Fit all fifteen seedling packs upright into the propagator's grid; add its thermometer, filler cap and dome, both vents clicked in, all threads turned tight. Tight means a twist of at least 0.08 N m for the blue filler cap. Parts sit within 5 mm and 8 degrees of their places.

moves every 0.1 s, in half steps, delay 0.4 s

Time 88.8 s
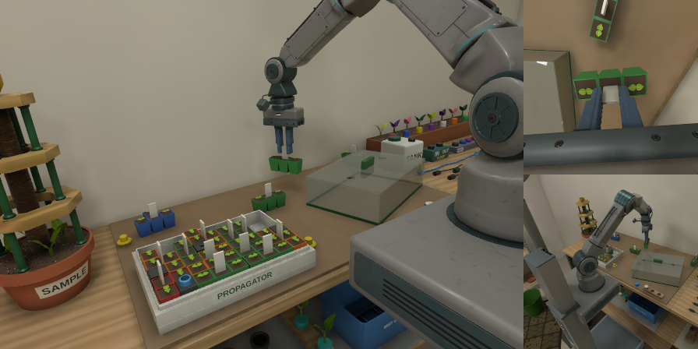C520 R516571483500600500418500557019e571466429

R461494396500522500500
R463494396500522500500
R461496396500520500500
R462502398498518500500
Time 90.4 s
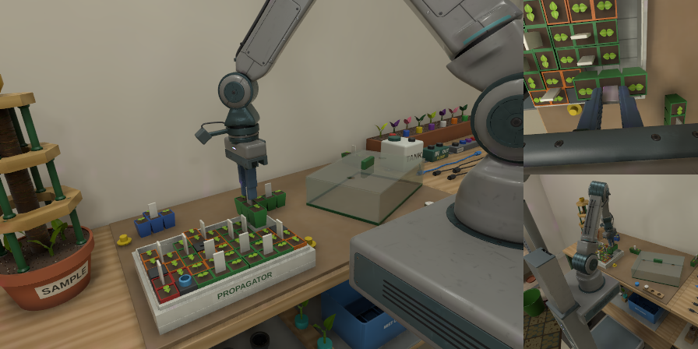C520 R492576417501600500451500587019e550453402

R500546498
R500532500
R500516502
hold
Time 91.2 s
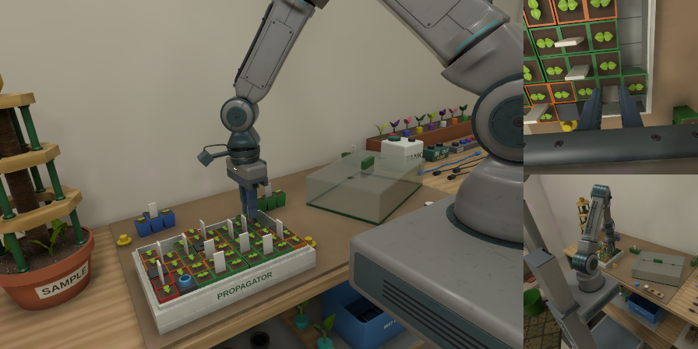C520 R491588418500600500451500587020e544460405

R500496500
R500470500
R505446505
R522440531
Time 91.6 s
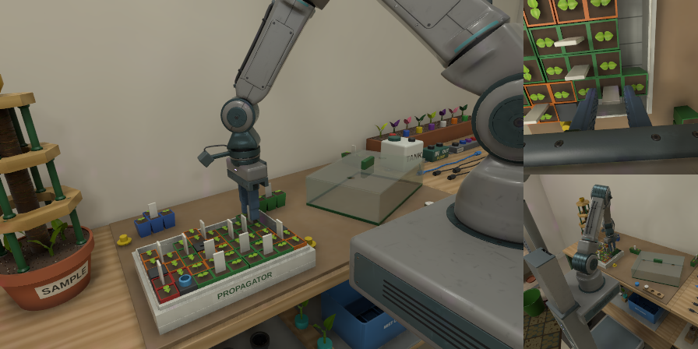C520 R492588418500600500451500587031e544460405

R547452562502500498500
R562472586501500496500
R567486592501500494500
R567496594503500494500
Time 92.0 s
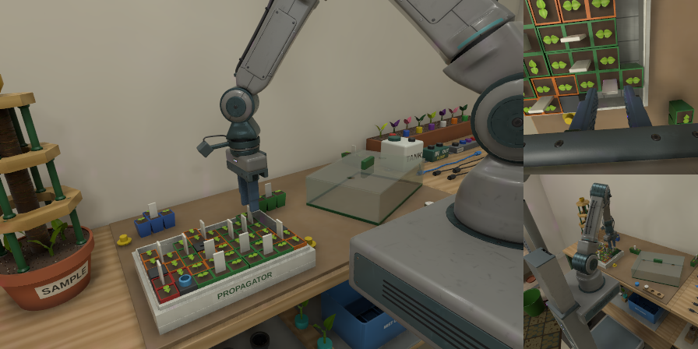C520 R492581418500600500451500587031e547457404

R569498593503500494500
R569500593503500494500
R569500593505500493500
R569502593505500493500
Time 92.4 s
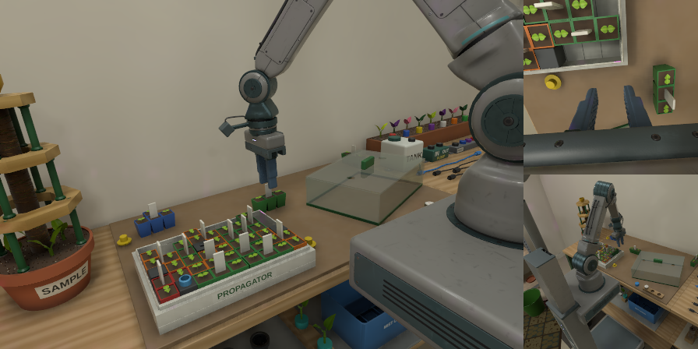C520 R504576435503600501451500587031e557453408

R570500595505500491500
R570500595505500491500
R567500594505500491500
R567500594505500491500
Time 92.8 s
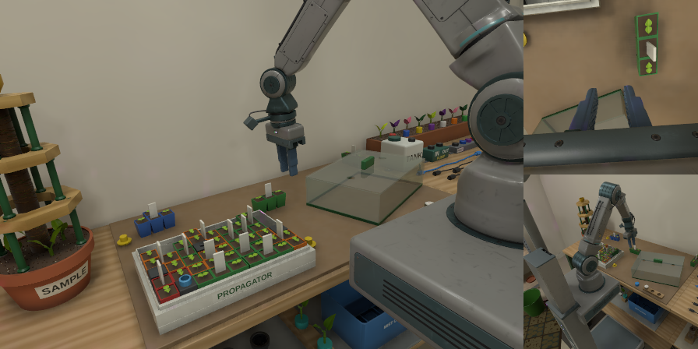C520 R519576454508600504451500587031e563455414

R569500593505500491500
R570500595505500493500
R569500593505500493500
R567500594505500491500
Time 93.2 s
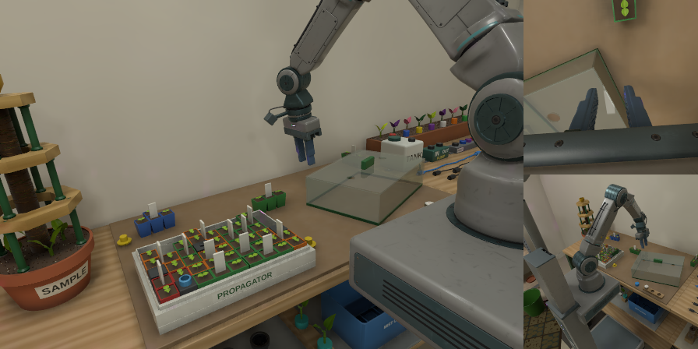C520 R533576473513599507451501587031e568458420

R567500594507500491500
R567500594507500491500
R567500594505500493500
R568500596505500493500
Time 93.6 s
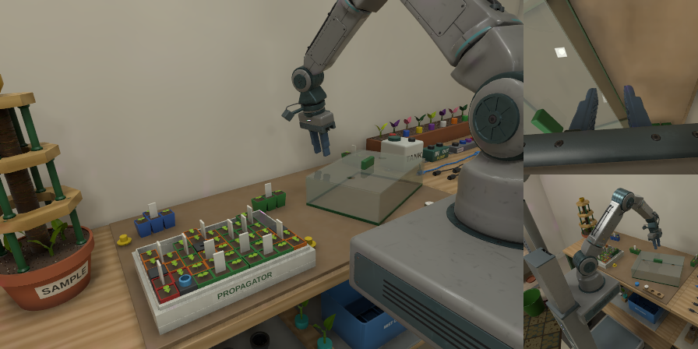C520 R547576493518598510451501587031e573464427

R567500594505500493500
R567500592505500493500
R565502592503500494500
R566506594503500494500
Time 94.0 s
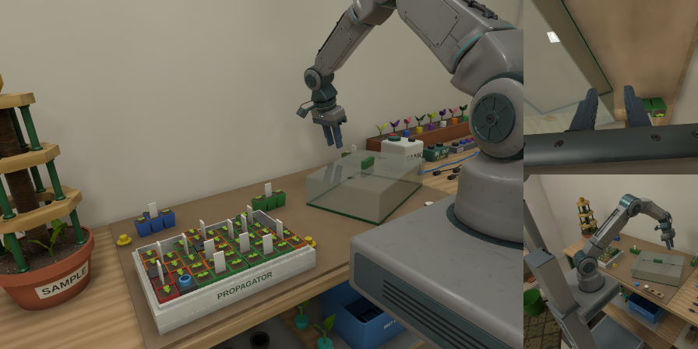C520 R561577512524596513451500587031e577472435

R561510590503500495500
R548516572504500497500
R535518550504500497500
R518512526
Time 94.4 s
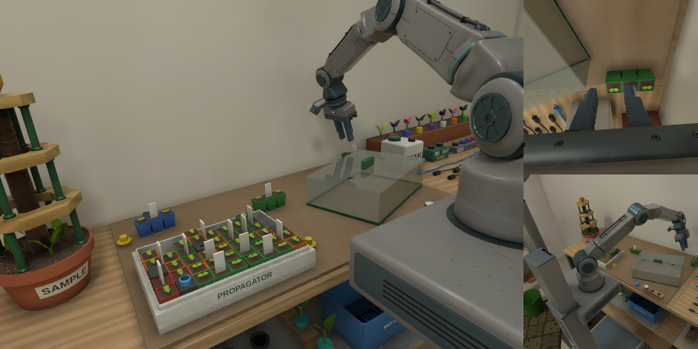C520 R575577531528595515452501588031e581485443

R505504509
hold
hold
hold
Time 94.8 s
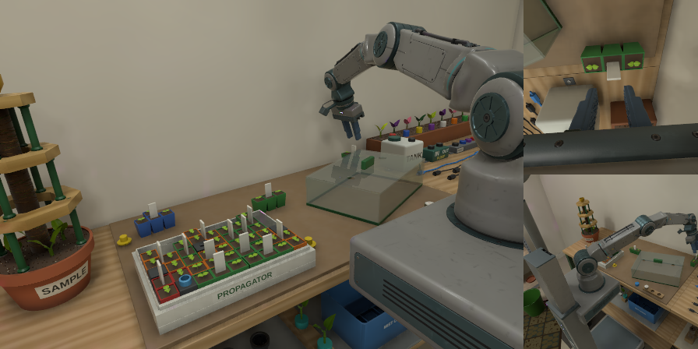C520 R584580544530594516452500588031e583503450

R499524504500500500497
R499546506500502500500
R499558504500502500497
R498544502
R500526500500500500497
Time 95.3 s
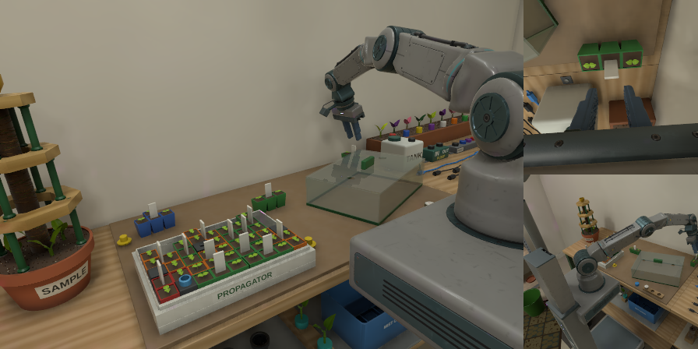C520 R585581544530594517452500588031e583505450

R500514502
R500508500500500500497
hold
R500500500500500500497
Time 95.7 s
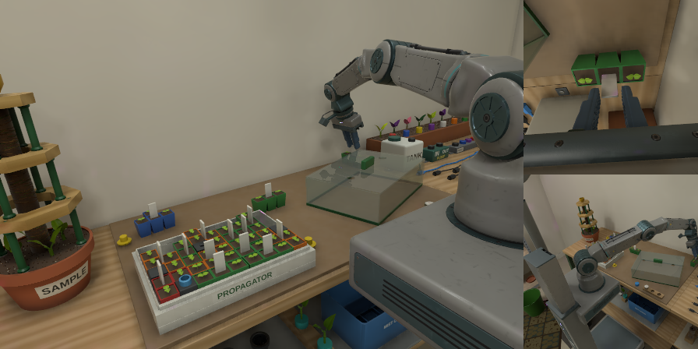C520 R584590545530594516453500588026e582512452

hold
hold
hold
hold
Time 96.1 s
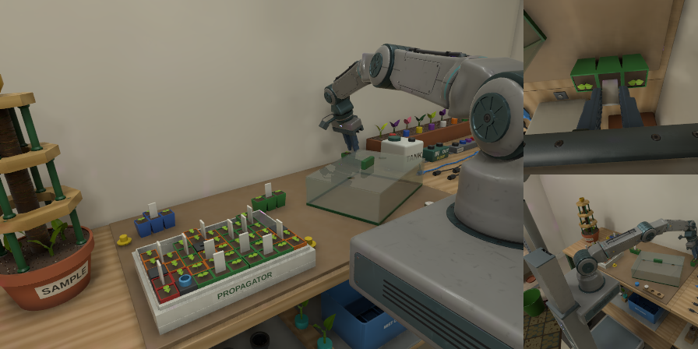C520 R584592545530594516453500588020e582514452

R500468498
R497436496
R492404489
R487396476
R474396457
